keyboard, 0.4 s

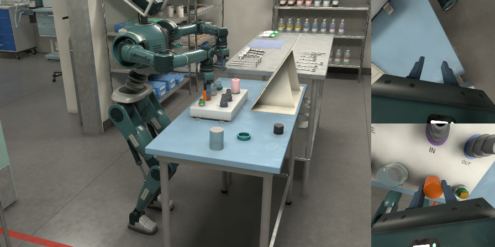R 92 639 1917, 0 100 0, 18 0 -98, 41. L 198 613 2327, 0 100 -1, -39 1 92, 43. Base. Camera 728, -1 38 92, 100 3 0

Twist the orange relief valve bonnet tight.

R> e22 x5
